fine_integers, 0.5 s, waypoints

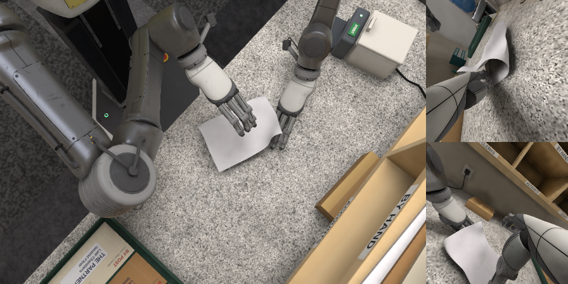R 461 -2 143, 26 -4 -97, 95 -15 26, 104, tips 6 -36 117, 25 138 117, 7 138 117, -12 139 113. L 596 143 -7, 37 5 -93, -7 100 3, 39, tips 31 -105 101, 28 -154 105, 5 -165 110, -19 -156 105. Camera 623 -233 953, -15 17 -97, 75 66 -1
46096,-177,14277,22280,19032,2559,10370,604,-3590,11693,2468,13784,11692,681,13770,11711,-1166,13853,11298,59583,14293,-715,-902,27570,580,3884,3051,-10486,10076,2818,-15442,10479,501,-16538,10967,-1880,-15627,10549

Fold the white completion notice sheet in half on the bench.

46088,-245,14242,22299,19062,2449,10370,623,-3616,11673,2525,13728,11642,678,13768,11709,-1158,13867,11359,59139,14017,-912,-1686,27478,932,3785,3065,-10439,10113,2993,-15235,10780,501,-16541,10962,-1879,-15634,10542
